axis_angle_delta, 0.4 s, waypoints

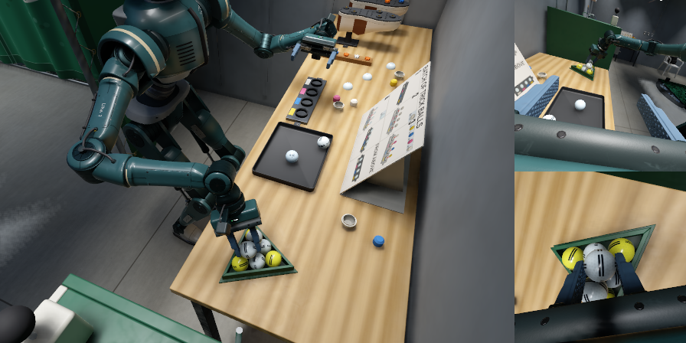R 520 -493 75, 38 -21 -90, -82 -53 -22, 41. L 480 130 249, 0 -100 -7, -100 -1 3, 110. Base. Camera 690 -840 794, -25 61 -75, 92 38 0

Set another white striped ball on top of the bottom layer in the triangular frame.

right position: -0.1 0.0 -1.0; gripper: 3.7
left position: 0.0 0.0 0.0
base: 0.0 0.0 0.0
